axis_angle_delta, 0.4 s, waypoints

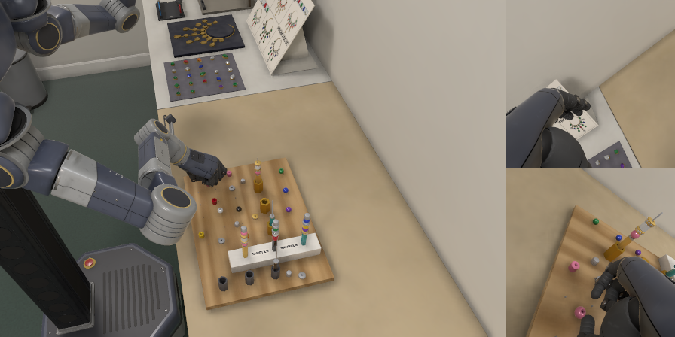R 435 -13 44, 4 2 -100, 98 -21 3, 12, tips 17 28 106, 17 66 108, 6 44 74, -10 40 66, -22 39 59. L 505 339 417, 0 0 -100, -100 0 0, 96, tips 15 12 123, 21 -106 124, 4 -106 125, -13 -107 122, -28 -104 102. Base. Camera 390 -814 974, 15 65 -74, 97 -23 -1

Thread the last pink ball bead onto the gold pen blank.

right position: 0.0 0.1 -3.0; rotation: -0.25 0.15 -0.96 0.1; gripper: 1.2; thumb: 0.0 0.0 -0.1; index: 0.0 0.0 0.0; middle: 0.0 0.0 0.0; ring: 0.0 0.0 0.0; little: 0.0 0.0 0.0
left position: 0.0 0.0 0.0
base: 0.0 0.0 0.0
